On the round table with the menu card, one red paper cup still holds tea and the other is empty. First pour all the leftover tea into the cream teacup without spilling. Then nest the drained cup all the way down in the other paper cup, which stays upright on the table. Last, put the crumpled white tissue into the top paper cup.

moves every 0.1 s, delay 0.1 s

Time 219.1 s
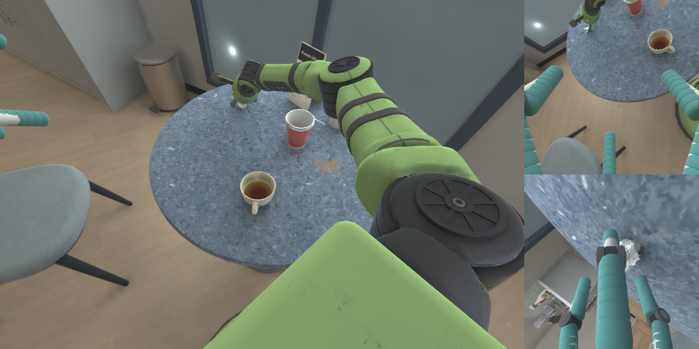C553 R480631432478573564524568431062e535565345 L433541305543563565583500445102e385558229

hold
hold
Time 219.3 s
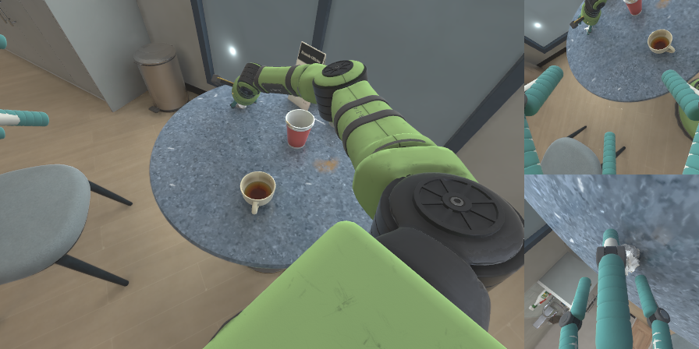C553 R480632432478573564524568431062e534566345 L433541305543563565583500445102e385558229

hold
R500502500500500500460
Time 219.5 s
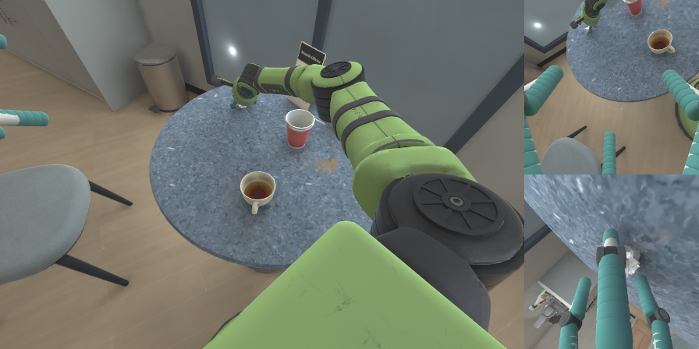C553 R480633433478573564524568431062e534566345 L433541305543563565583500445102e385558229

R500503500500500500460
R500504500500500500460
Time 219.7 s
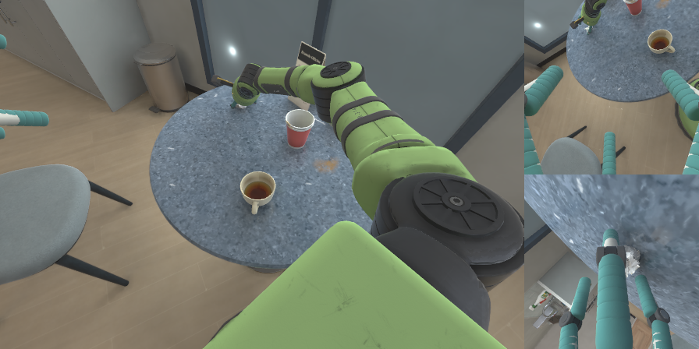C553 R480633433478573564524568431062e534566345 L433541305543563565583500445102e385558229

R500503500500500500461
R500502500
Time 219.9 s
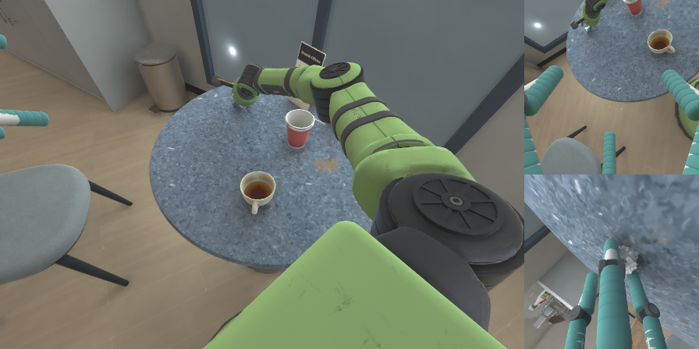C553 R480634433478573564524568431022e533567345 L433541305543563565583500445102e385558229

R500500500
R500495499
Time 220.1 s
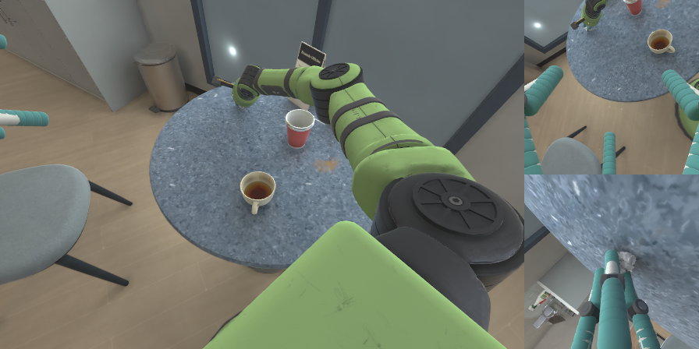C553 R480634433478573564524568431013e533567345 L433541305543563565583500445102e385558229

R502487497
R507473492498501500500
